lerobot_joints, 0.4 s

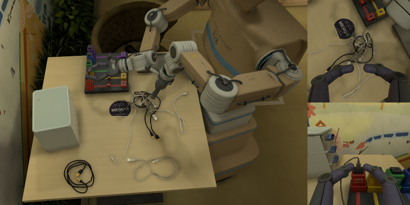R joints 62 11 -91 72 49 -69 144, 657 -172 119, 94 -25 -25, -27 -96 -3, 19, tips 0 -19 146, 0 17 146. L joints 107 12 -92 101 -73 1 -129, 418 35 142, 22 -26 -94, -65 -76 6, 18, tips 0 17 130, 0 -17 131. Torso joints 397. Base. Camera 685 729 1124, -20 -53 -82, -94 34 1
{"right_j1.pos": 62.4, "right_j2.pos": 11.5, "right_j3.pos": -90.8, "right_j4.pos": 71.8, "right_j5.pos": 49.1, "right_j6.pos": -69.0, "right_j7.pos": 143.7, "right_grip.pos": 15, "right_thumb_x.pos": 0.0, "right_thumb_y.pos": -18.5, "right_thumb_z.pos": 145.7, "right_index_x.pos": 0.0, "right_index_y.pos": 17.1, "right_index_z.pos": 146.0, "left_j1.pos": 107.3, "left_j2.pos": 11.7, "left_j3.pos": -91.7, "left_j4.pos": 101.0, "left_j5.pos": -73.4, "left_j6.pos": 0.6, "left_j7.pos": -128.7, "left_grip.pos": 14, "left_thumb_x.pos": 0.0, "left_thumb_y.pos": 17.4, "left_thumb_z.pos": 129.9, "left_index_x.pos": 0.0, "left_index_y.pos": -17.1, "left_index_z.pos": 130.8, "t1.pos": 397.2, "forward.pos": 0.0, "left.pos": 0.0, "turn_left.pos": 0.0}

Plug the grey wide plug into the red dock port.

{"right_j1.pos": 70.9, "right_j2.pos": 12.0, "right_j3.pos": -105.3, "right_j4.pos": 82.2, "right_j5.pos": 64.1, "right_j6.pos": -83.4, "right_j7.pos": 139.3, "right_grip.pos": 15, "right_thumb_x.pos": 0.0, "right_thumb_y.pos": -18.2, "right_thumb_z.pos": 145.6, "right_index_x.pos": 0.0, "right_index_y.pos": 17.8, "right_index_z.pos": 145.8, "left_j1.pos": 107.4, "left_j2.pos": 11.7, "left_j3.pos": -91.6, "left_j4.pos": 101.0, "left_j5.pos": -73.4, "left_j6.pos": 0.7, "left_j7.pos": -128.6, "left_grip.pos": 14, "left_thumb_x.pos": 0.0, "left_thumb_y.pos": 17.1, "left_thumb_z.pos": 129.6, "left_index_x.pos": 0.0, "left_index_y.pos": -17.0, "left_index_z.pos": 130.5, "t1.pos": 396.3, "forward.pos": 0.0, "left.pos": -0.1, "turn_left.pos": 0.0}
